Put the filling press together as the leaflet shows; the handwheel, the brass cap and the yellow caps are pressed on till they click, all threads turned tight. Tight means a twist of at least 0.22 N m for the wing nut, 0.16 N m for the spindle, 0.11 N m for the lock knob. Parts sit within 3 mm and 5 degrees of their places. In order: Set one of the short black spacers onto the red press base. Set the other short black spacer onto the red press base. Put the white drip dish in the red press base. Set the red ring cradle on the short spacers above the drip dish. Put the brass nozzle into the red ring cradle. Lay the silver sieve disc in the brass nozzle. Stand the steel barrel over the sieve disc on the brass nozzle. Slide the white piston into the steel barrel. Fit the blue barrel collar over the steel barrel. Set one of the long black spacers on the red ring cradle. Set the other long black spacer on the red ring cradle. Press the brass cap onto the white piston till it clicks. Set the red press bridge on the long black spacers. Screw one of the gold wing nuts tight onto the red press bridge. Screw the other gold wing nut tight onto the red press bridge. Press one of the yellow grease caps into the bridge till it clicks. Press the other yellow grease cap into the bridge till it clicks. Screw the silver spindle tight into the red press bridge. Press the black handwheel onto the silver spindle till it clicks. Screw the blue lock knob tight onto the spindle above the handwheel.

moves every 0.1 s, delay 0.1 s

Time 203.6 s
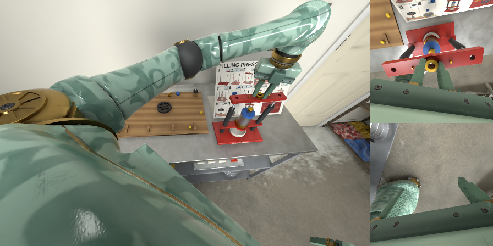C555 R628666217499600499576500435110e603573161 L567585340500600500595500468026e496547335 E540555

L499504500
L499504500
L499504500
L500504500
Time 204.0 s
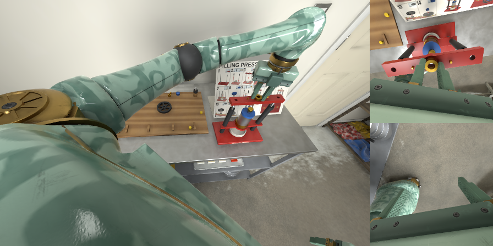C555 R628666217499600499576500435110e603573161 L567588340500600501595500468026e496548335 E540555

L500504500
L499504499
L499504499
L499504500
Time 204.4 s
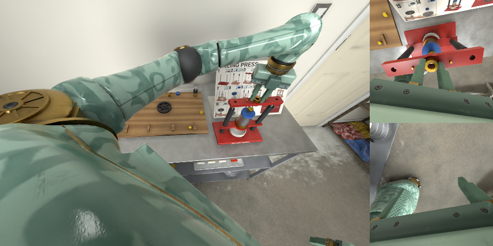C555 R628666217499600499576500435110e603573161 L567590340500600500595500468026e496550335 E540555

L500504500
L500504500
L499504499
L499504499
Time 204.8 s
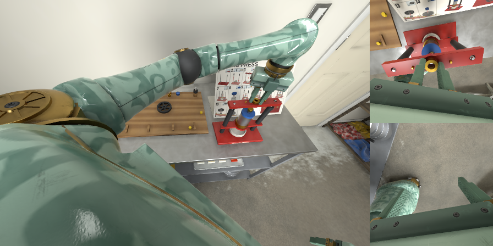C555 R628666217499600499576500435110e603573161 L567593340500600500595500468026e496551335 E540555

L499504500
L500504500
L500504500
L499504500
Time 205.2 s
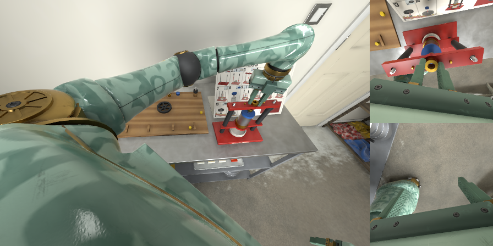C555 R628666217499600499576500435110e603573161 L567595340500600500595500468026e496553335 E540555

L499503500
hold
hold
L499501500500500500515
hold
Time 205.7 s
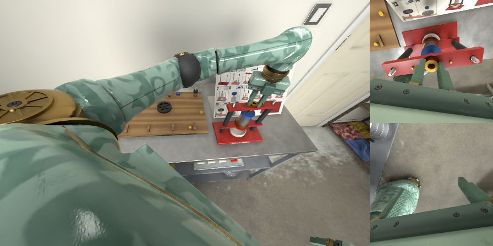C555 R628666217499600499576500435110e603573161 L567596340500600500595500468036e495553335 E540555

hold
L500500500
hold
hold
L499490499500501500500
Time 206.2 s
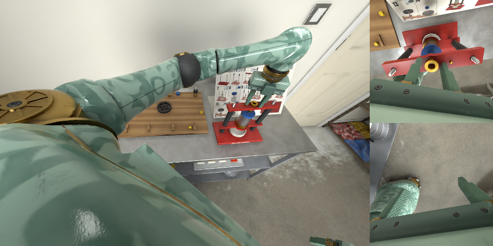C555 R628666217499600499576500435110e603573161 L567596340500600500595500468041e495553335 E540555

L497479501
L488475508500501500500
L476477517500502500493
L467491524500502500500
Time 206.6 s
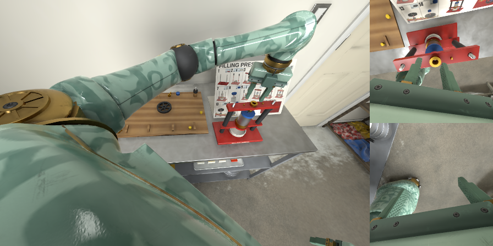C555 R628666217499600499576500435110e603573162 L562587344500600501594500466039e491548339 E540555

L461506528499502500500e465510518
L460514529499502501500e464517514
L460516529500502501500
L460517529500502500500
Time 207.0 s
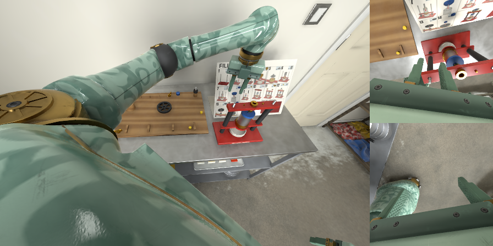C555 R628666217499600499576500435110e603573161 L545591357500600500593500463034e475553346 E540555

L460517528500502500500
L460517529
L461517529500502500500
L460518529e470513501
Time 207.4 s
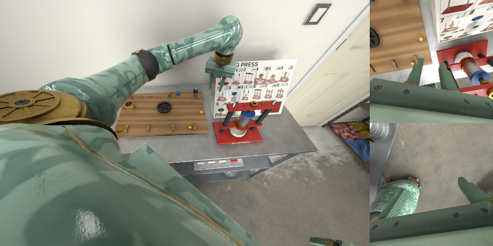C555 R628666217499600499576500435110e603573161 L525600372500600500592500460034e459559348 E540555

L460517529500502501500e472514498
L461517528
L460517528501501500500
L460517528501502500500
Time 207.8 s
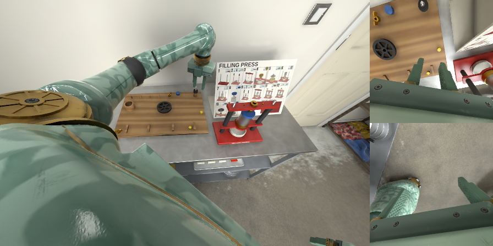C555 R628666217499600499576500435110e603573161 L510607383500600500591500458034e448564348 E540555

L460517529500502500500
L461517529500501500500
L461517529501502500500
L460516528501502500500
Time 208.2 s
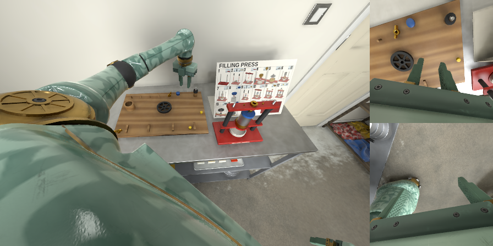C555 R628666217499600499576500435110e603573161 L491616397500600500589500455034e440566346 E540555

L461516527
L463516527501502500500
L466516525
L474512520
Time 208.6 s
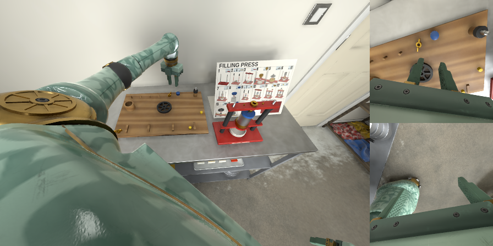C555 R628666217499600499576500435110e603573161 L476622408500600500588500453034e438566346 E540555

L482507513500501500500
L491503506
L498500502
hold
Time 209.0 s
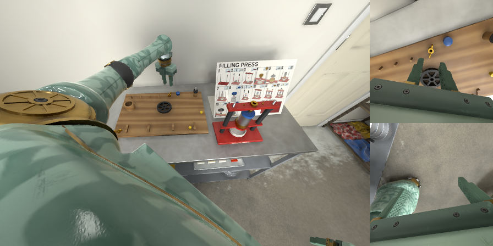C555 R628666217499600499576500435110e603573161 L471624412500600499588499452034e440565346 E540555

hold
hold
hold
R500502500 L500502500e501506499
R500509499e501509500 L500510500e502516499
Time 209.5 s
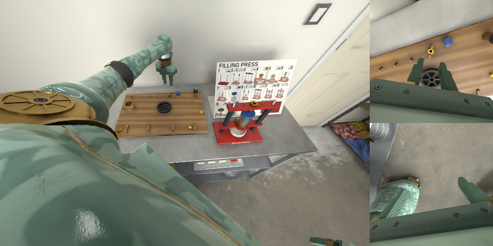C555 R628666217499600499576500435110e603573161 L472624412500600500588500452034e440566346 E540555

R499517499e501516500 L501517499500500501500e501525500
R499518500e502517500 L500519500e499527500
R500513501e503513500 L500513500e499522500
R501505500 Le499512499
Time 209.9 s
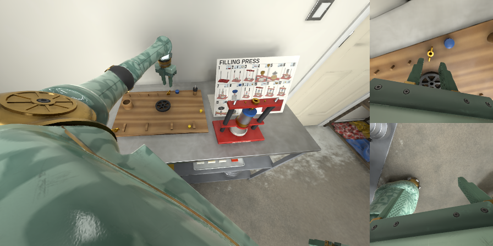C555 R625666215499600499576500435110e602572159 L470624409499600500588500453034e439569344 E540555

hold
hold
hold
hold
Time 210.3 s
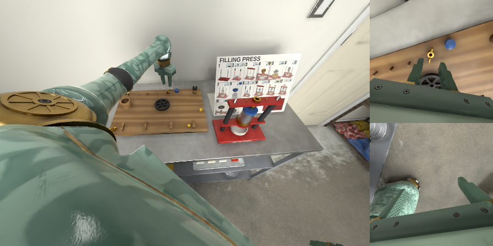C555 R626665215499600499576500435110e602572159 L470624409499600500588500453034e439570344 E540555

L499506500500500499500
L499512500
L499513500
L499511499
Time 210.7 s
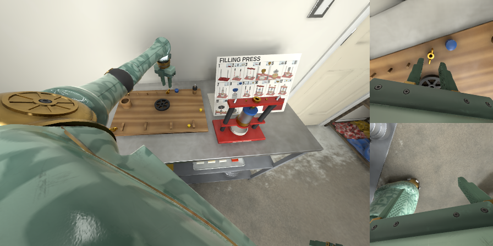C555 R626665215499600499576500435110e602572159 L470627409500600500588500453034e439571344 E540555

L500506499
hold
hold
L500499500
hold
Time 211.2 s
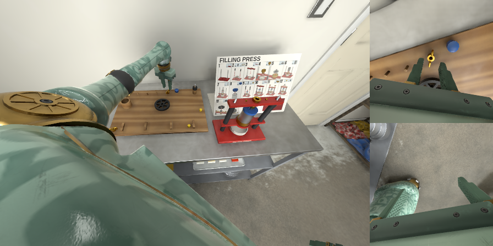C555 R626665215499600499576500435110e602572159 L470630409500600500588500453034e439571344 E540555

L500503500501500500500
L500510500501501500500
L499516500501501501500
L499518501
L499515501501500500500
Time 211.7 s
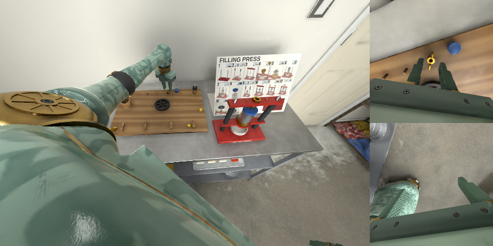C555 R626665215499600499576500435110e602572159 L470635410500600501588501452034e441573343 E540555

L500511500
L500507499501500500500
hold
hold
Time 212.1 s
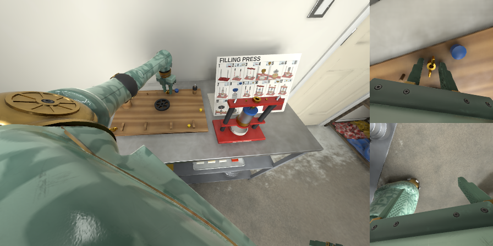C555 R626665215499600499576500435110e602572159 L470639410500600502588501452034e441574342 E540555

hold
L500500500500500500473
hold
hold
